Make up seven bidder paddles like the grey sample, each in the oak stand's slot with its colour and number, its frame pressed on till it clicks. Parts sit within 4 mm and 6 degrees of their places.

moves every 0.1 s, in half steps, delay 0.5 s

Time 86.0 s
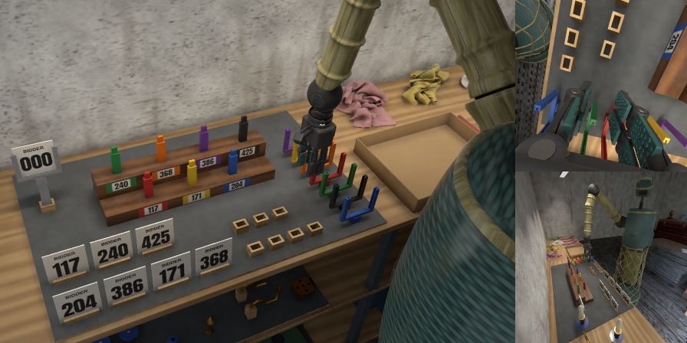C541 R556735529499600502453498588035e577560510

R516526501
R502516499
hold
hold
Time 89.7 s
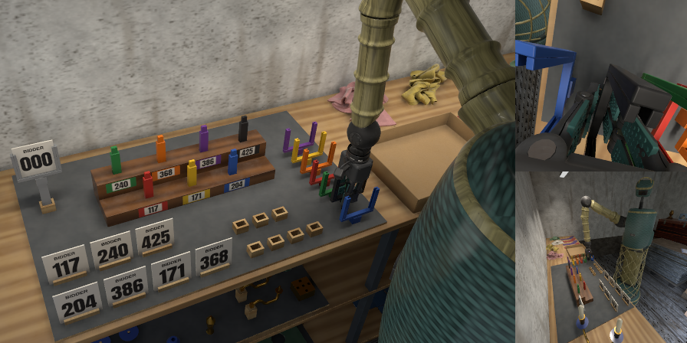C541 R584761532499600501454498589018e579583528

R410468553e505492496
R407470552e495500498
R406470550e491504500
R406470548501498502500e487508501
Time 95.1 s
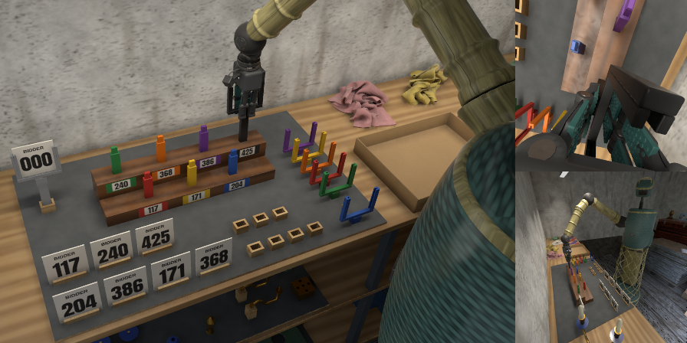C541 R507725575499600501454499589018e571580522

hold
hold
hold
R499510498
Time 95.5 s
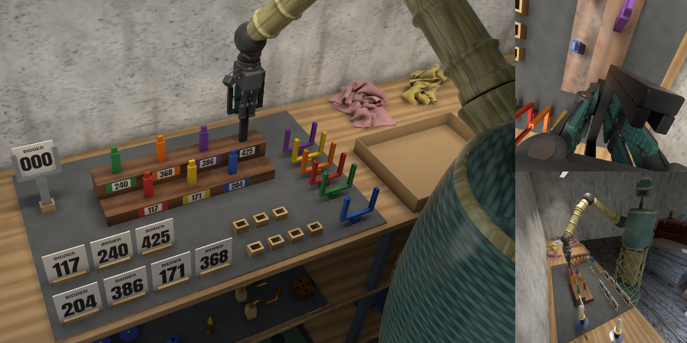C541 R507725575499600501454499589018e571580522

R501520497
R501522497
R501514497
R501508497
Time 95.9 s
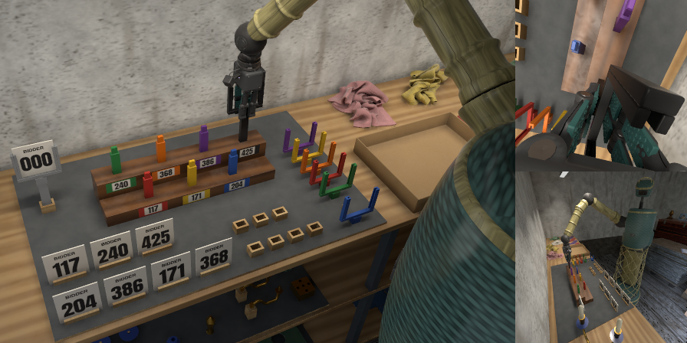C541 R507725575499600501454498589018e572580522

R501502497499500498518
hold
R499500498
hold
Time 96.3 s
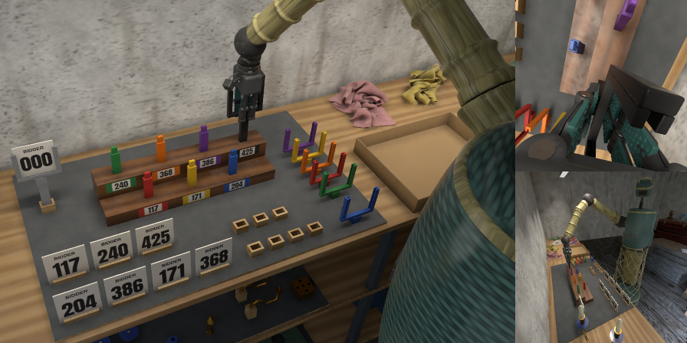C541 R507728575499600501454498589018e571582523

R499496498
R499478498
R499458498
R499428498e527456487
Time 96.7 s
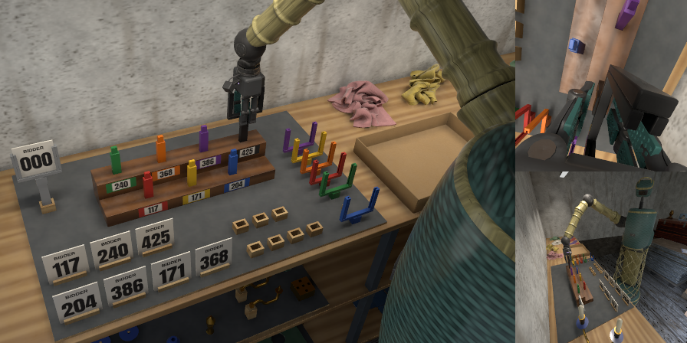C541 R507729575500600501454499589036e570583523

R502402499
R507394501
R518400505
R542422514e556454492
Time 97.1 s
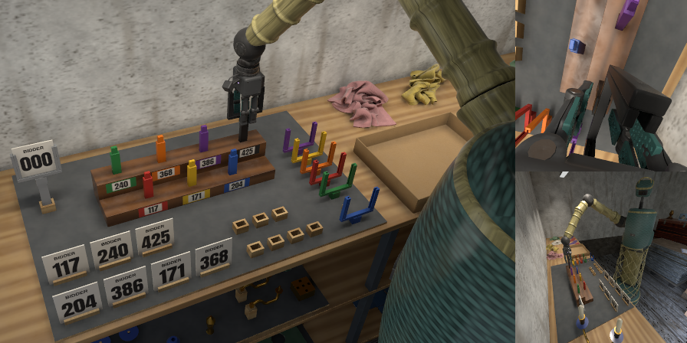C541 R507728575500600501454499589036e570582522

R566448524e569466505
R590480533
R598500536
R599512538
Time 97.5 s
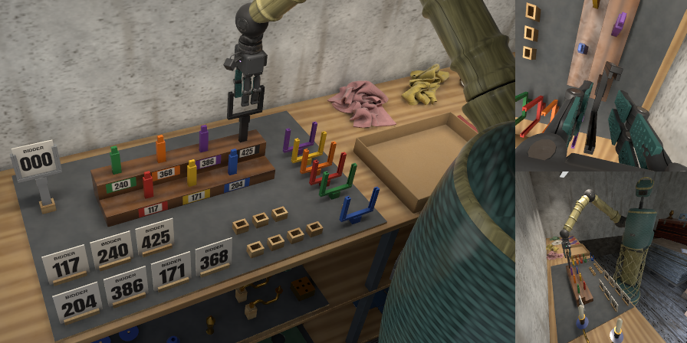C541 R508709575499600501454499589036e577570518

R598518536500498500500e569506525
R595532533e564514528
R587550530e547524529
R566572524e524536533
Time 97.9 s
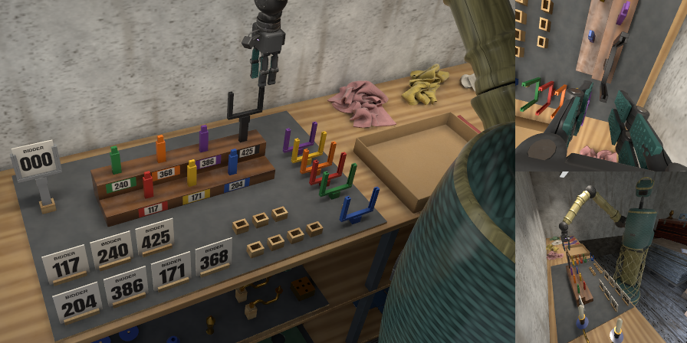C541 R521697580499600501454499589036e590562518

R545590516e503550536
R521600508e485558534
R505604502e473564532
R501600497e470564530
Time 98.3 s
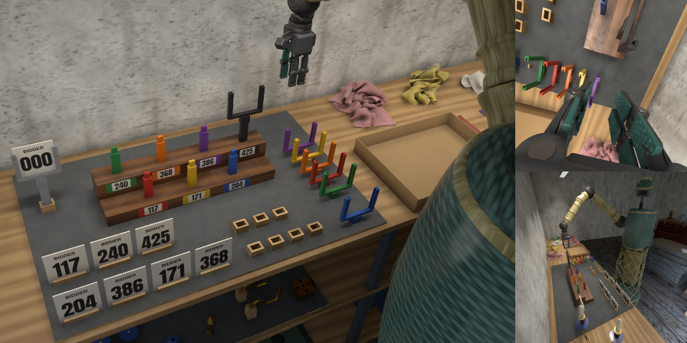C541 R542702588499600501453499588036e605563524

R501590497e472558526
R499564498e480544518
R499538498e489526510
R498516496e495512504
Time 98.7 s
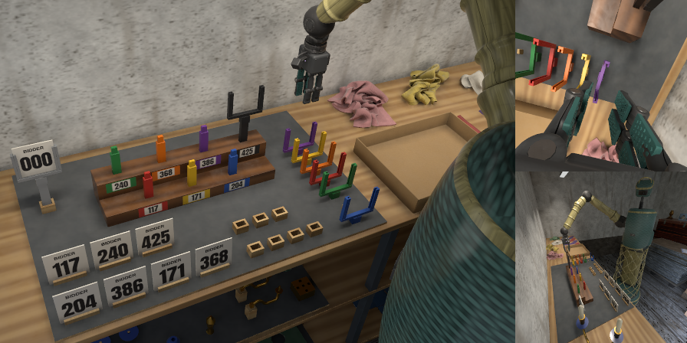C541 R553721592499600500453499588036e607573531

Re501504502
hold
hold
R499522498
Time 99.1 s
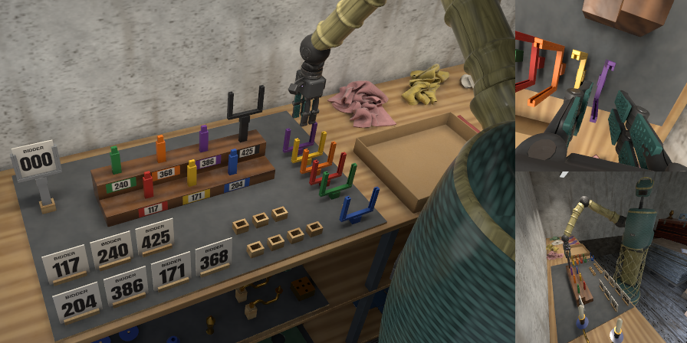C541 R554740592500600500453499588036e601586537

R499550498
R500576500
R500590500e479568521
R502592499e482570519
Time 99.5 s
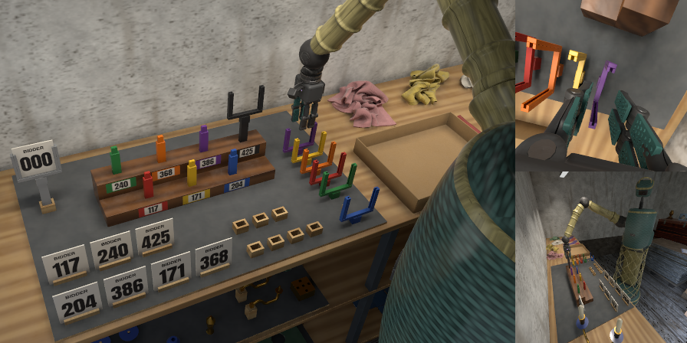C541 R553742592499600501453499588036e601588538

R502578499e485564516
R499550498e491542509
R498522496e495520504
Re498504501
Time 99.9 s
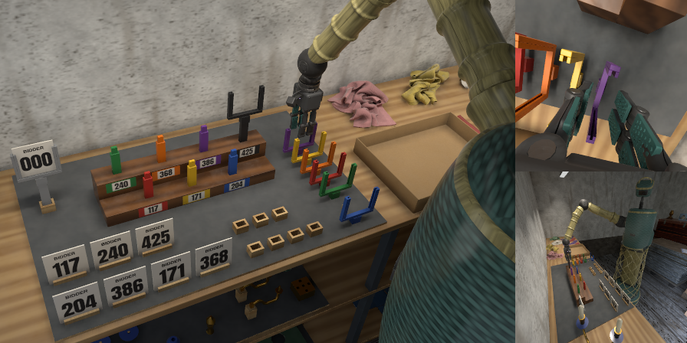C541 R553752592500600501453499588036e597595540

R499498498
hold
R499498498500502500464
hold
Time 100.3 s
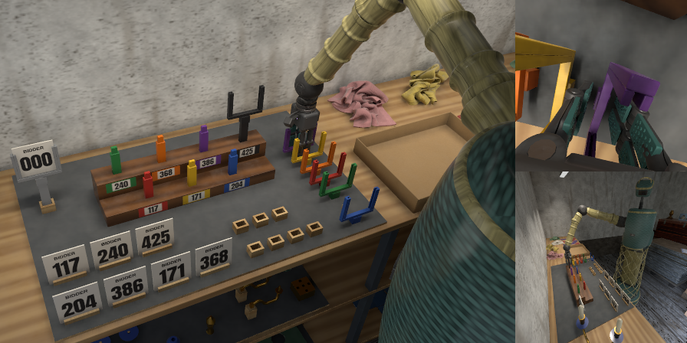C541 R553769592500600500453499588036e594609543

hold
hold
R500496500
R500480500
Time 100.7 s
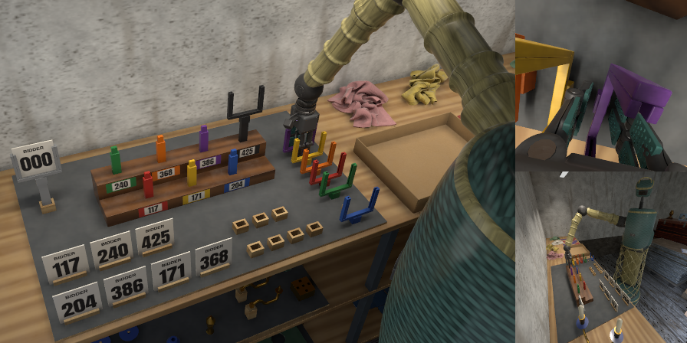C541 R553770592499600501453499588036e594609543

R500458500
R499426498e518442487
R500402496e526424481
R501390497e527418477
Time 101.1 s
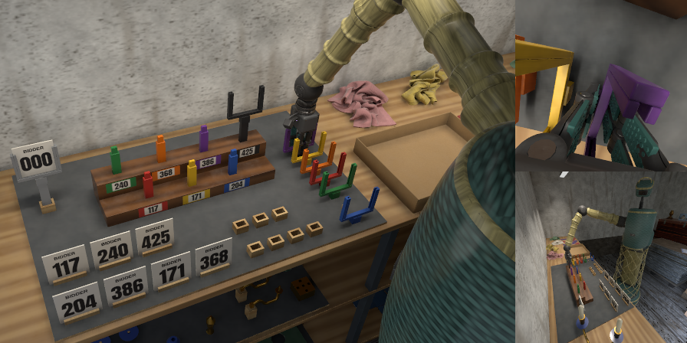C541 R553770592499600501454499589017e594609543

R499390498e528420474
R499390498e529422471
R499390498e530426469
R499390498e531430468
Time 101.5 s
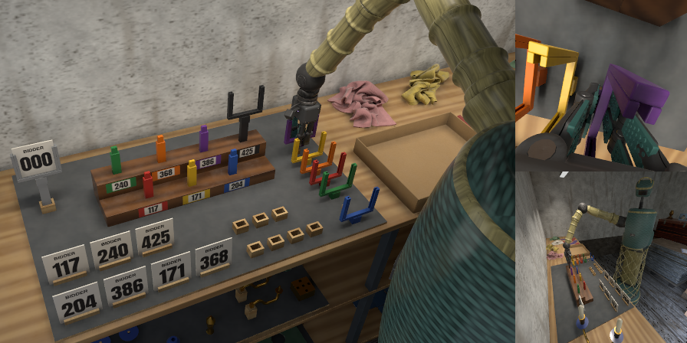C541 R553758592499600501454498589018e596602542

R499390498e529432467
R493390494e523434465
R482396489e516440464
R455410479e494452463
